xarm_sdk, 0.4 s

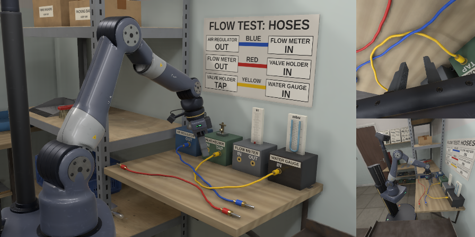R 514 243 952, 25 -5 -97, 20 98 0, 34. Base. Camera 82 -961 1345, 26 94 -21, 96 -27 1
arm.set_servo_cartesian([514.0, 243.4, 952.4, 179.8, 14.9, 168.4])
arm.set_gripper_position(260)
base.move(0.0, 0.0, 0.0)

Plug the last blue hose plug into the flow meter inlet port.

arm.set_servo_cartesian([516.7, 148.3, 949.8, 180.1, 14.8, 152.9])
